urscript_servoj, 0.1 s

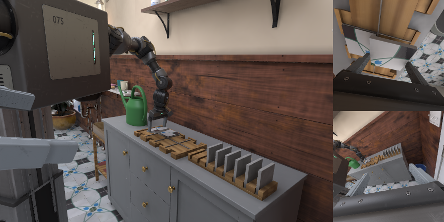R joints -28 62 52 132 -62 38 -97, 344 -348 435, 35 87 -34, 86 -44 -26, 110. L joints 46 93 -101 104 -47 -19 -118, 156 657 92, -17 19 -97, -60 -80 -5, 99. Torso joints 925. Base. Camera 536 -524 505, -26 94 -24, 96 27 2
servoj([-0.4822, 1.0908, 0.9122, 2.3030, -1.0755, 0.6630, -1.6914]) # right
rq_move(0) # right
servoj([0.8008, 1.6284, -1.7605, 1.8117, -0.8161, -0.3291, -2.0655]) # left
rq_move(25) # left
set_torso([0.925])
set_base([0.000, 0.000, 0.0000])

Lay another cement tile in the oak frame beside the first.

servoj([-0.4833, 1.0899, 0.9133, 2.3020, -1.0766, 0.6643, -1.6935]) # right
servoj([0.7854, 1.5557, -1.7629, 1.7684, -0.8985, -0.3886, -2.0077]) # left
rq_move(48) # left
set_base([0.000, 0.000, 0.0001])
